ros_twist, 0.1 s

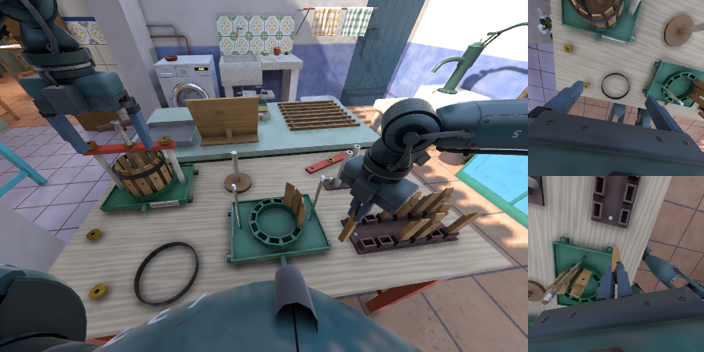R 365 -166 183, -1 -1 -100, -76 -65 1, 6. L 369 337 319, -2 1 -100, 26 -96 -2, 110. Base. Head 7 43. Camera 111 10 509, 73 9 -68, 12 -99 0

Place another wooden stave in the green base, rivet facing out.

right_twist: {linear: {x: 0.028, y: 0.219, z: 0.023}, angular: {x: 0.02, y: 0.01, z: 0.66}}
right_gripper: {position: 0.000}
left_twist: {linear: {x: 0.000, y: 0.000, z: 0.000}, angular: {x: 0.00, y: 0.00, z: 0.00}}
left_gripper: {position: 0.110}
cmd_vel: {linear: {x: 0.000, y: 0.000}, angular: {z: 0.00}}
head: {pan: 0.00, tilt: 0.00}
